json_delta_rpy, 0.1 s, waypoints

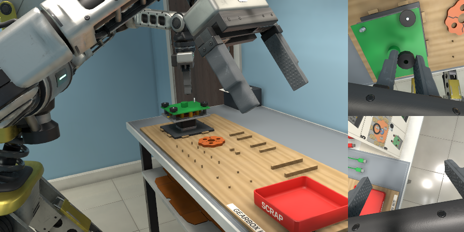R 470 -513 289, 37 -41 -83, -74 -67 0, 110. L 449 206 151, 0 0 -100, -18 -98 0, 25. Base. Camera 328 -906 378, 6 96 -27, 99 -9 -8

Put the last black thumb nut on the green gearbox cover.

{"right": {"position": {"x": 0.1, "y": -0.2, "z": -0.6}, "rotation": {"roll": 0.1, "pitch": 0.1, "yaw": 0.1}}, "left": {"position": {"x": 7.2, "y": 17.4, "z": 0.0}, "rotation": {"roll": 0.0, "pitch": 0.0, "yaw": 9.9}, "grip": 0.13}, "base": {"forward": -0.4, "left": 0.0, "turn_left": 0.0}}
